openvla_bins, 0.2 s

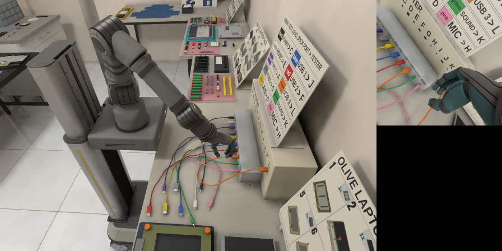R 120 101 795, 6 78 63, 100 -8 0, 17, tips 12 24 104, 20 54 105, 5 54 105. Base. Camera 776, -5 -74 -67

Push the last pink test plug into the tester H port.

122 142 123 130 149 146 54 128 128 128 128 128 128 128 128 128 128 128 128
